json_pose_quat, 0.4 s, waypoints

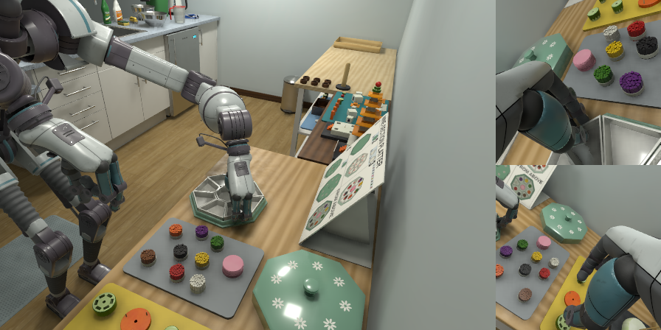R 641 -257 249, 0 0 -100, 99 11 0, 28, tips 21 25 153, 22 91 155, 9 54 93. L 807 35 42, -1 1 -100, -67 74 1, 1, tips 21 -45 153, 32 -67 155, 8 -66 153. Base. Camera 1072 -577 647, -31 78 -55, 92 39 5
{"right": {"position": [0.641, -0.257, 0.249], "rotation": [0.000, 0.668, 0.744, -0.002], "gripper": 0.028, "thumb": [0.021, 0.025, 0.153], "index": [0.022, 0.091, 0.155], "middle": [0.009, 0.054, 0.093]}, "left": {"position": [0.807, 0.035, 0.042], "rotation": [0.000, 0.358, -0.934, -0.007], "gripper": 0.001, "thumb": [0.021, -0.045, 0.153], "index": [0.032, -0.067, 0.155], "middle": [0.008, -0.066, 0.153]}, "base": [0.000, 0.000, 0.000]}

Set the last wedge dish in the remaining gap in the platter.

{"right": {"position": [0.661, -0.207, 0.150], "rotation": [0.000, 0.555, 0.832, 0.005], "thumb": [0.021, 0.024, 0.153], "index": [0.021, 0.091, 0.155], "middle": [0.008, 0.055, 0.093]}, "left": {"position": [0.807, 0.036, 0.052], "rotation": [0.002, 0.358, -0.934, -0.008], "gripper": 0.012, "thumb": [0.021, -0.040, 0.153], "index": [0.032, -0.075, 0.154], "middle": [0.008, -0.077, 0.155]}}
